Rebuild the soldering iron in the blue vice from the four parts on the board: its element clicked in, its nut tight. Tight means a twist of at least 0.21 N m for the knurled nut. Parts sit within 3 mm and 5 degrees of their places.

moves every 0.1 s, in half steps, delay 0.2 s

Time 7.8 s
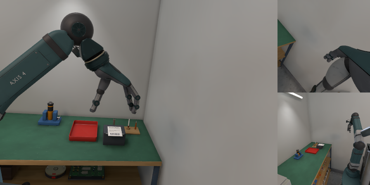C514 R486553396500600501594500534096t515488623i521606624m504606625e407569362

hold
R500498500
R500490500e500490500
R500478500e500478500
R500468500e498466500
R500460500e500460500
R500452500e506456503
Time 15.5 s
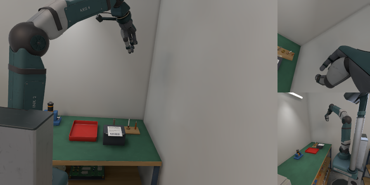C514 R492516490529596500533490594004t516531623i517557623m506544573e425513400

R504532610501474484500
R504534610501476484500t500499500
R504534608501476484500
R504534608501478484500
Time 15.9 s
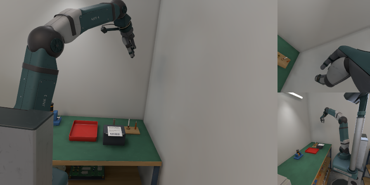C514 R494523513539592506512488599010t515529625i515564626m506544574e432514412

R504534608501478484500
R505538606501480484500
R504552598503482484500
R504568586502484486500
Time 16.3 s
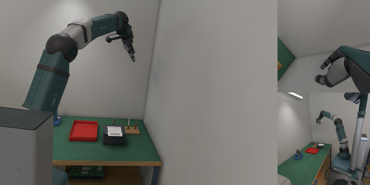C514 R495530536548587512495489599011t515528624i515565625m506544574e438519427

R504582572502486488500
R504594560502490490500
R502602547501492492500
R500604536501494492500
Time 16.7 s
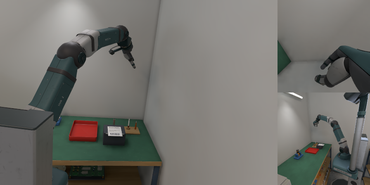C514 R497543554554582518483490598011t515528624i515565625m506544574e441525439

R499606530501494494500
R500608524501496496500
R501610520
R499610516500498498500
